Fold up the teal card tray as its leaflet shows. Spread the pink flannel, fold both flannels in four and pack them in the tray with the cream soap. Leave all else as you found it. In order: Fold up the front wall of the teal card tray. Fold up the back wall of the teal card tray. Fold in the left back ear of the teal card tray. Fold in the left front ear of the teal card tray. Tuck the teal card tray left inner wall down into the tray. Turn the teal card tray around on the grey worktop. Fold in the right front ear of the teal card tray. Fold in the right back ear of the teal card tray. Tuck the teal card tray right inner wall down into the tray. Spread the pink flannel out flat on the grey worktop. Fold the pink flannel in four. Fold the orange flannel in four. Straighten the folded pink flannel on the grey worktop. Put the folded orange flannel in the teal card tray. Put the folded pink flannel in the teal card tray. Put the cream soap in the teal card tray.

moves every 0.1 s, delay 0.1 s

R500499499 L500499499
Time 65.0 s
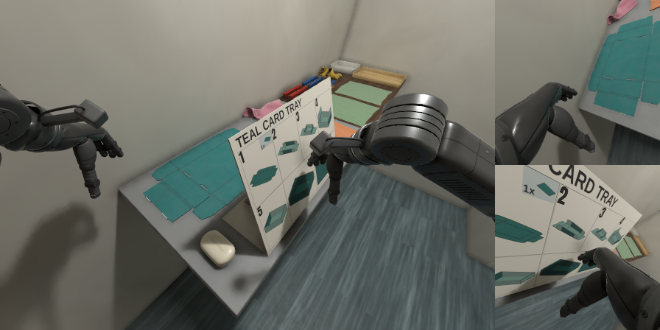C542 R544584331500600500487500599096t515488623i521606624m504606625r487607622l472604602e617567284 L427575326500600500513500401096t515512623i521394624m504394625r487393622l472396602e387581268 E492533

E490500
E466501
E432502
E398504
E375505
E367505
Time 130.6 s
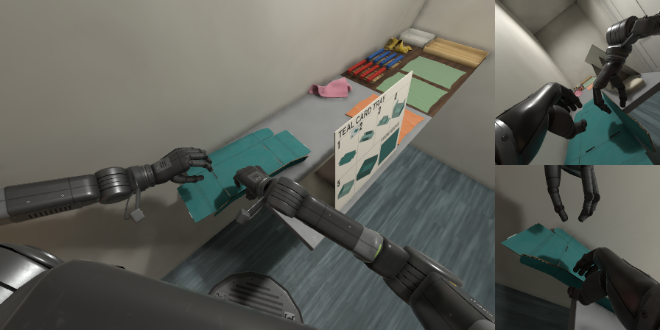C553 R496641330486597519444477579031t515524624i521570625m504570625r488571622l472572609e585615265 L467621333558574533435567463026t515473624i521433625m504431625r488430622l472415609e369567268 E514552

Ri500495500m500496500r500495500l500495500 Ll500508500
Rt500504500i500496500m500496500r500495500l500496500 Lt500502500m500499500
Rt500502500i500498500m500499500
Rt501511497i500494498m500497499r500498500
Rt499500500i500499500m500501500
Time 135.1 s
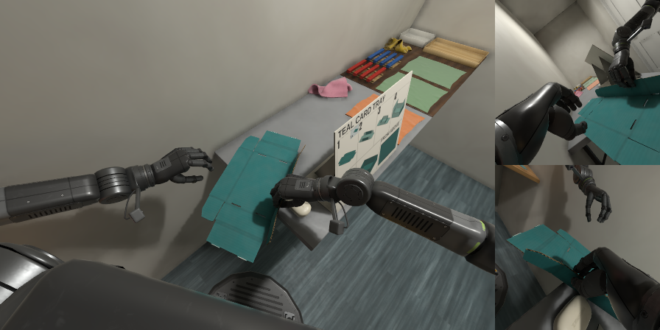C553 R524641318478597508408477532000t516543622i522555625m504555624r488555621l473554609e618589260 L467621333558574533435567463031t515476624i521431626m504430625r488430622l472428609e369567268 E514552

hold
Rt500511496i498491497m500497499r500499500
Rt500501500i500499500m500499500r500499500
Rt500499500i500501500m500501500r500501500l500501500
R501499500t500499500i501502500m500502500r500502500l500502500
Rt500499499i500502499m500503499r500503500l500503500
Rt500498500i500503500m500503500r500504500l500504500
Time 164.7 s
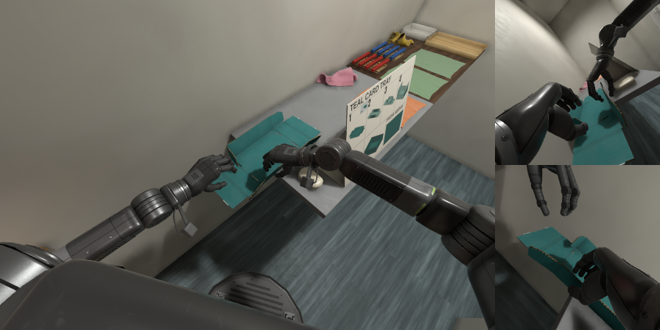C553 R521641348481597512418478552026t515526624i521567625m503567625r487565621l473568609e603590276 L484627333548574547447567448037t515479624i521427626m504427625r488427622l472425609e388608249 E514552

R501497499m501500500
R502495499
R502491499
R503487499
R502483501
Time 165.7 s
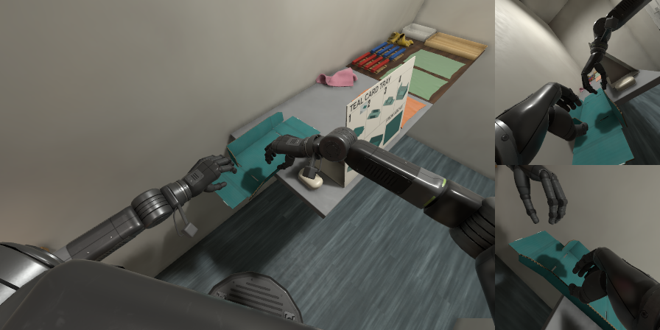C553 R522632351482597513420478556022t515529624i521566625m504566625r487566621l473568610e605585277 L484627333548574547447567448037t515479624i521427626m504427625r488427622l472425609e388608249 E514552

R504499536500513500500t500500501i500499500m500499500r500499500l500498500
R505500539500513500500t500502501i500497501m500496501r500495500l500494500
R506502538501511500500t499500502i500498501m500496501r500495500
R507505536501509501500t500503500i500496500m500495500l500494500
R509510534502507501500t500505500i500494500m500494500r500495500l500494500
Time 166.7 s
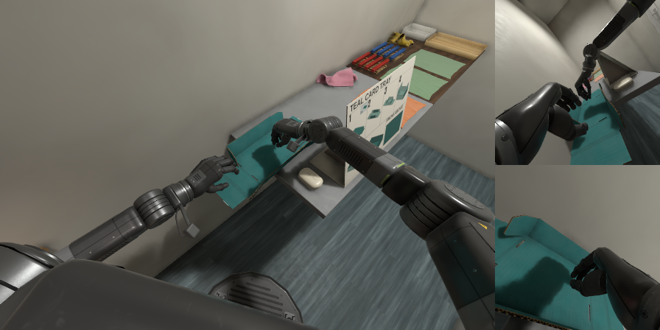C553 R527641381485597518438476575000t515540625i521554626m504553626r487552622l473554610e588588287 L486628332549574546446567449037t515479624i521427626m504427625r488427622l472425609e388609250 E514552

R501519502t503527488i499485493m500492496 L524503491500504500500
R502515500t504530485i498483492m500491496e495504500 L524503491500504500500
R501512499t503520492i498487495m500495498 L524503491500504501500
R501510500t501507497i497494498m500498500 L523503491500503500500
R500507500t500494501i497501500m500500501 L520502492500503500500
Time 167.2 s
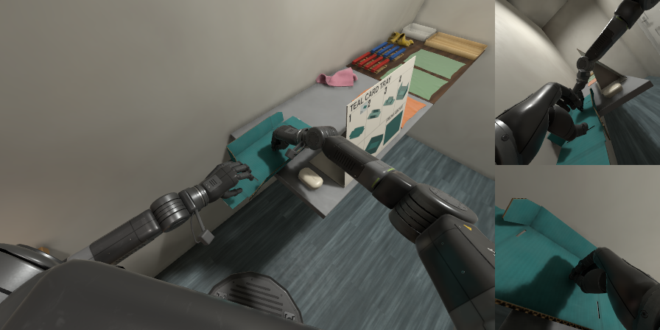C553 R527649382485597519439476575000t514552621i523550625m503550624r487551622l473553610e584591287 L497630329551574543443567452037t515479624i521427626m504427625r488427622l472425609e394614252 E514552

R501505499t500493501 L515502493
R501504499i500499500m500501501 L508500496
Ri500499500 L503500498500501500500
Ri501500500 L501499500
Rt499495501
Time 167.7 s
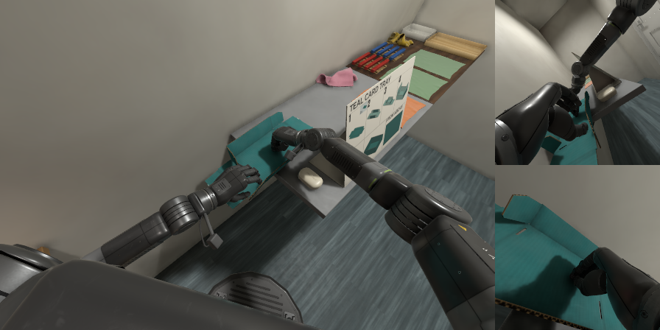C553 R527650382485597519439475575000t514549621i523551626m503549624r487551622l473553610e583592288 L502631327552574542442567454037t515479624i521427626m504427625r488427622l472425609e398617253 E514552

hold
R502504498i500501501
Rt498495501
Rm499503502 L503501499
Rt498495501 L507504498
Rt498495501 L513508497
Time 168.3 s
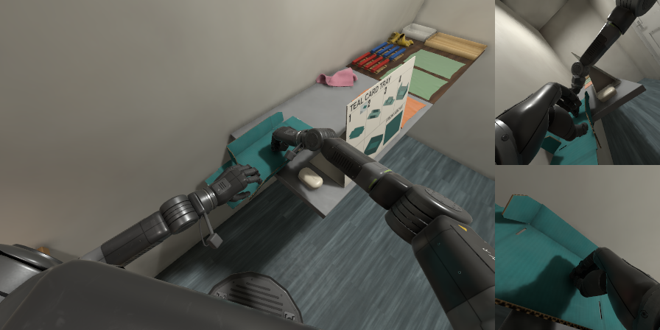C553 R527650382485597520439475575000t514548620i524552626m503549624r487551622l473553610e583592288 L503631327552574542442567454037t515479624i521427626m504427625r488427622l472425609e398617254 E514552

Rt498495501i500501500 L517512498
L518514500
Ri501501500 L516514504
L512514507
L507513511
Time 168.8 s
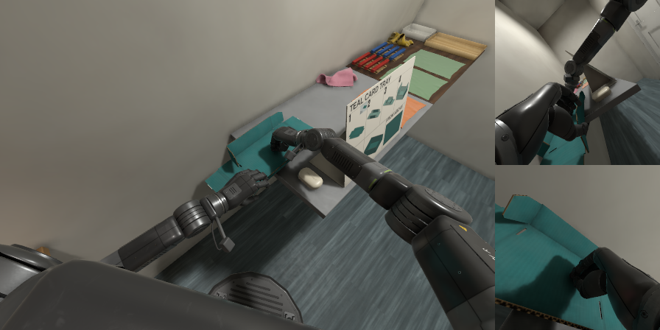C553 R527650382484597520439475575000t514547620i524553626m503549624r487551622l473553610e583592288 L509636326552574542442567454037t515479624i521427626m504427625r488427622l472425609e405622253 E514552

L500509512
Ri499500500 L491502511500499500500
L485497510
Ri499499500 L484495511500498500500
L486494514500498500500
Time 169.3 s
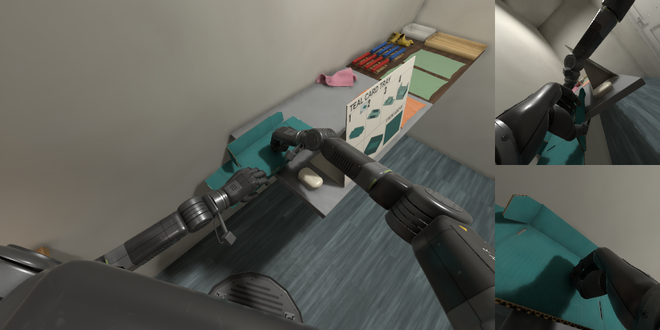C553 R527650382484597520439475575000t514546620i524553626m503549624r487551622l473553610e583592288 L508640331552574542442567454037t515479624i521427626m504427625r488427622l472425609e405622256 E514552

L488494516500497500500t499500500
L491495517500497500500
L493496518500496500500
Ri500499500 L495495519500496501500
L498495519500496501500
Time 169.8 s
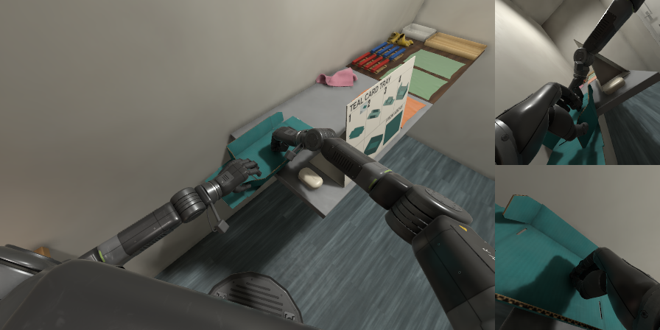C553 R527650382484597520439475575000t514545620i524553626m503549624r487551622l473553610e583592288 L502638339550574544445567451037t516479625i521427626m504427625r488427622l472425609e402620260 E514552

Ri499498500 L502496519500497500500t498500500
L504497520500497500500
L507497519500497500500
L510498518500496500500
L512499516500496500500
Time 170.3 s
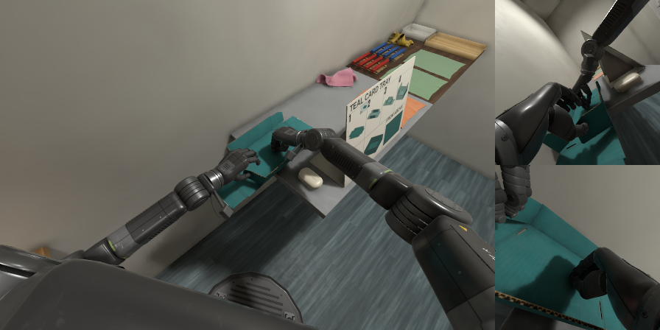C553 R527650382485597520439475575000t514545620i523552626m503549624r487551622l473553610e583592288 L503636349547574547447567447038t515480625i521427626m504427625r488427622l472425609e407621265 E514552

Ri500498500 L514499515501496500500
L516499513501496500500
L518500511500496500500
Ri499499500 L519500509500497500500t499499499
L519501506500497500500t500498499
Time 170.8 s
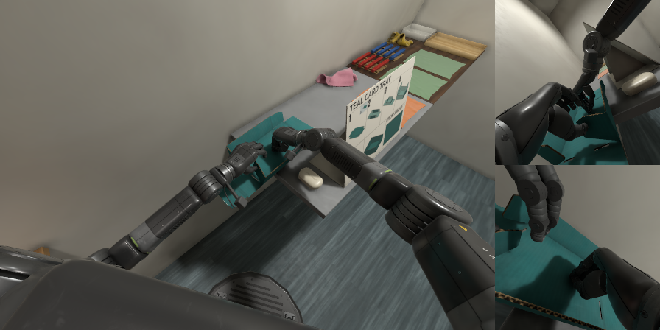C553 R527650382485597520439475575000t514544620i523551626m503549624r487551622l473553610e583592288 L509636356544574550451567444038t514480625i521427626m504427625r488427622l472425609e418627267 E514552

Ri499499500 L518502503
L515502501500498500500
L511501500t501499500
hold
hold
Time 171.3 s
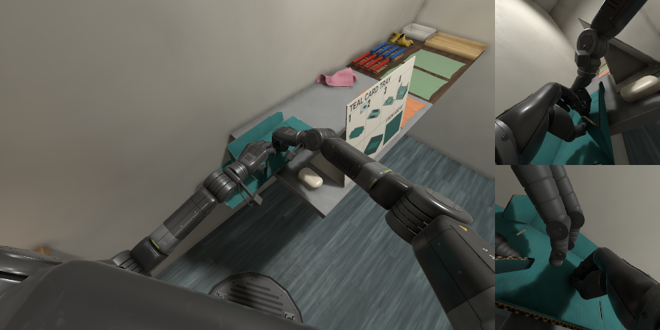C553 R527650382484597519439475575000t513544620i522551626m503549624r487551622l473553610e583592288 L517637358543574552453567443037t514479624i521427626m504427625r488427622l472425609e429630266 E514552

Lt501500501
hold
Lt501500501
hold
L500500500t502501500
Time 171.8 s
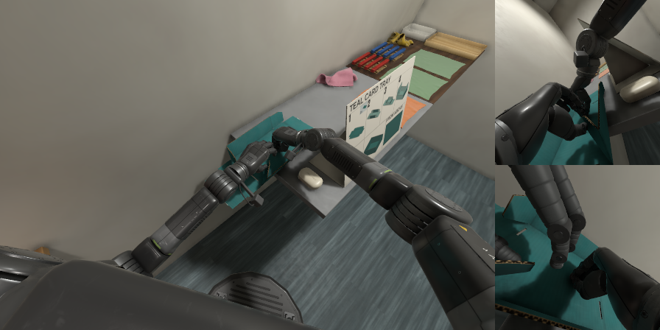C553 R527650382484597519439475575000t513544620i522551626m503549624r487551622l473553610e583592288 L517637358543574552453567443037t515479625i521427626m504427625r488427622l472425609e429630266 E514552

hold
hold
L495499500
L490498500500501500500
L483497498500502500500t500501500
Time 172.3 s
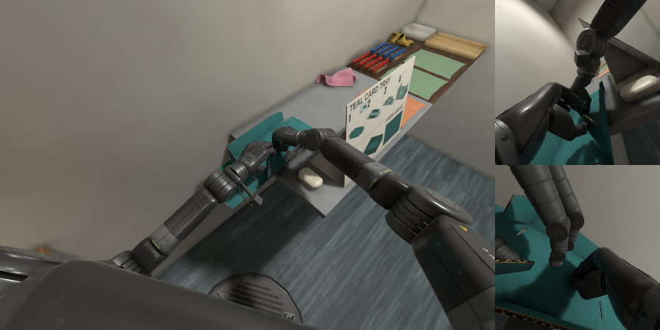C553 R527650382484597519439475575000t513544620i522551626m503549624r487551622l473553610e583592288 L516637358543574552453567443037t516479625i521427626m504427625r488427622l472425609e428630266 E514552

L480497495500503500500
L479497491500504500500
L479498488500504500500t499500500
L482499484500504500500
L484500481500504500500
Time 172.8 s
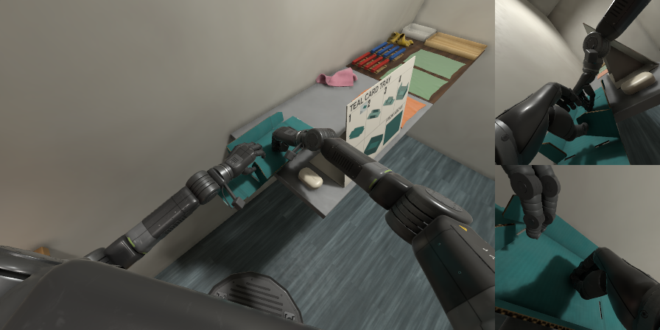C553 R527650382484597519439475575000t513544620i522551626m503549624r487551622l473553610e583592288 L506636354545574549450567445038t515480625i521427626m504427625r488427622l472425609e415625266 E514552

L488501479500505500500
L491501479500505500500
L496502482500504500500
L499502486
L501501492
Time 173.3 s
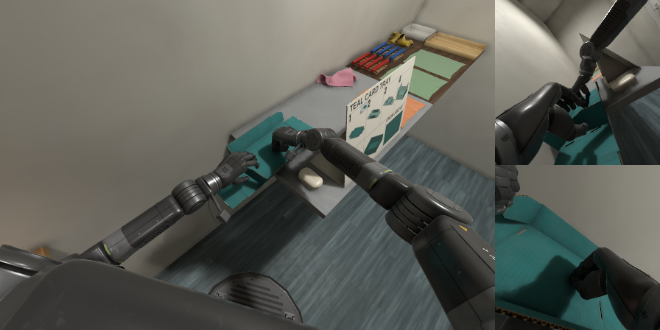C553 R527650382485597519439475575000t513544620i522551626m503549624r487551622l473553610e583592288 L501637344549574546446567449038t515480625i521427626m504427625r488427622l472425609e404620262 E514552

hold
hold
hold
L492498498i500499500r500499500l500499500
L483497496t500501500i500498500m500499500l500498500
L472496493r500499500
